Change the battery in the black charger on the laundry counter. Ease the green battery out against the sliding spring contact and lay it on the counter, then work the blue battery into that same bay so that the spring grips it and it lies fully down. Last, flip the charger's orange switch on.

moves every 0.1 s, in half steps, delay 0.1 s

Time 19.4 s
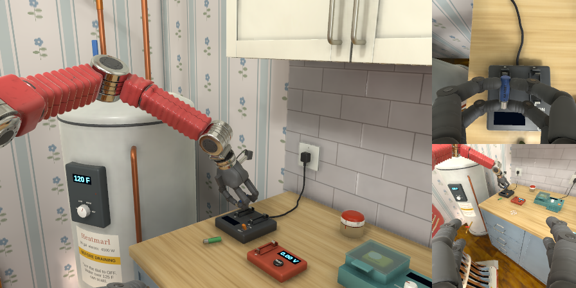C515 R467547311524541588596503472126t518426647i518574647m482574647r482426647e406585234 L524613501534590527560501420010t518514630i518488630m482487630r482513630e432521496

hold
L498498500
hold
hold
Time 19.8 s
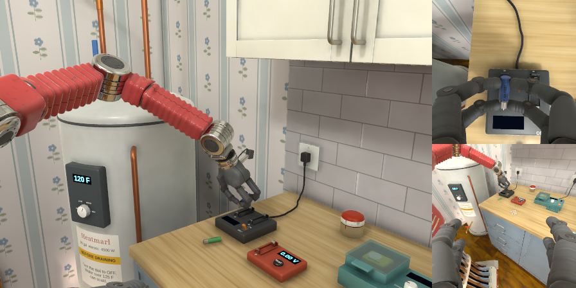C515 R467547311524541588596503472126t518426647i518574647m482574647r482426647e406585234 L524613501535590526560500420010t518514630i518488630m482487630r482513630e432521496

L498504500498498500500
L498514500496498503500
L498522500495498505500
L498524500495498507500
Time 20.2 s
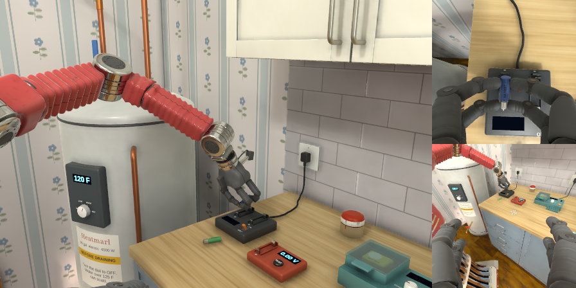C515 R467547311524541588596503472126t518426647i518574647m482574647r482426647e406585234 L524615501534591526561500421010t518514630i518488630m482487630r482513630e433521495

L498518498495498507500
L498512498497498505500
L496506499495498505500
L494502499495498507500
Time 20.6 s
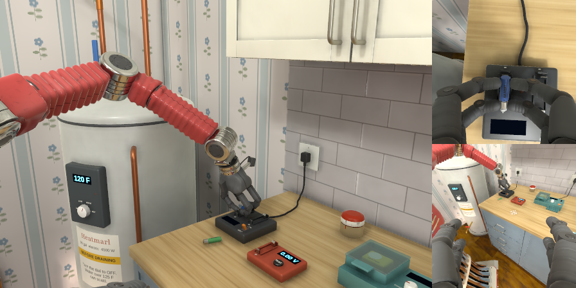C515 R467547311524541588596503472126t518426647i518574647m482574647r482426647e406585234 L523620500529593523562500422010t518514630i518488630m482487630r482513630e438520493

L496500499492498510500
L498502498490498512500
L498502500488500514500
L498502500487500517500
